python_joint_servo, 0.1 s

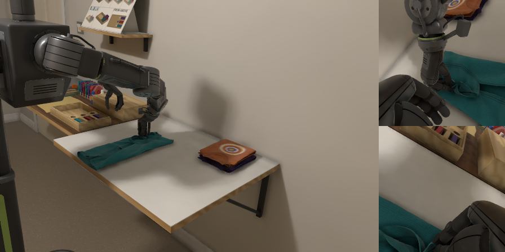R joints 72 3 -113 46 -53 43 130, 538 43 808, -18 -9 -98, 21 97 -12, 0, tips 13 38 104, 19 45 106, 3 41 106, -10 38 102, -24 40 92. L joints 60 53 -76 120 60 -65 42, 435 125 940, -26 -4 -97, -86 47 21, 25, tips 13 -21 104, 18 -58 105, 3 -58 105, -10 -58 102, -23 -60 92. Torso joints 780. Base. Camera -318 -1037 1385, 69 63 -35, 69 -72 7
right.servo_j([1.259, 0.053, -1.978, 0.798, -0.929, 0.745, 2.266])
right.gripper.move(0.000)
right.move_thumb(0.013, 0.038, 0.104)
right.move_index(0.019, 0.045, 0.106)
right.move_middle(0.003, 0.041, 0.106)
right.move_ring(-0.010, 0.038, 0.102)
right.move_little(-0.024, 0.040, 0.092)
left.servo_j([1.043, 0.934, -1.331, 2.102, 1.042, -1.128, 0.740])
left.gripper.move(0.025)
left.move_thumb(0.013, -0.021, 0.104)
left.move_index(0.018, -0.058, 0.105)
left.move_middle(0.003, -0.058, 0.105)
left.move_ring(-0.010, -0.058, 0.102)
left.move_little(-0.023, -0.060, 0.092)
torso.move(0.780)
base.move(0.000, 0.000, 0.000)

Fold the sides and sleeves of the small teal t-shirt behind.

right.servo_j([1.275, 0.074, -1.979, 0.836, -0.931, 0.736, 2.278])
right.move_thumb(0.019, 0.078, 0.077)
right.move_index(0.015, 0.019, 0.092)
right.move_middle(0.004, 0.028, 0.098)
left.move_thumb(0.013, -0.020, 0.104)
left.move_middle(0.003, -0.058, 0.106)
left.move_ring(-0.011, -0.057, 0.102)
